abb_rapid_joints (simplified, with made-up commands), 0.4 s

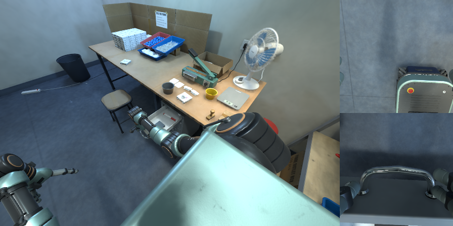R joints 29 -1 60 -4 -89 -5, 567 -239 68, 0 -5 -100, 99 11 -1, 89, tips 0 -54 145, 12 53 146, -12 52 147. L joints 27 0 88 0 -115 90, 545 237 208, 0 0 -100, 0 -100 0, 126, tips 0 75 145, 12 -74 147, -12 -74 147. Torso joints 572. Camera 109 -56 815, 46 -47 -75, -71 -70 0
T_ROB_R: MoveAbsJ [28.8,-1.2,60.3,-3.9,-89.2,-5.5], v10, fine, tool0;
T_ROB_R: g_MoveTo 89.4;
T_ROB_R: Set_thumb [0.0,-54.1,145.4];
T_ROB_R: Set_index [11.5,52.5,146.5];
T_ROB_R: Set_middle [-11.5,52.4,146.5];
T_ROB_L: MoveAbsJ [27.4,-0.1,88.1,-0.1,-115.4,90.0], v10, fine, tool0;
T_ROB_L: g_MoveTo 126.1;
T_ROB_L: Set_thumb [0.0,75.2,145.4];
T_ROB_L: Set_index [11.5,-74.1,146.5];
T_ROB_L: Set_middle [-11.5,-74.1,146.5];
Set_torso [572.1];

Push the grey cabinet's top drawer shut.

T_ROB_R: MoveAbsJ [28.8,-1.0,60.1,-3.7,-89.0,-5.6], v10, fine, tool0;
T_ROB_R: g_MoveTo 90.0;
T_ROB_R: Set_thumb [0.0,-54.5,145.4];
T_ROB_R: Set_index [11.5,52.9,146.4];
T_ROB_R: Set_middle [-11.5,52.8,146.5];
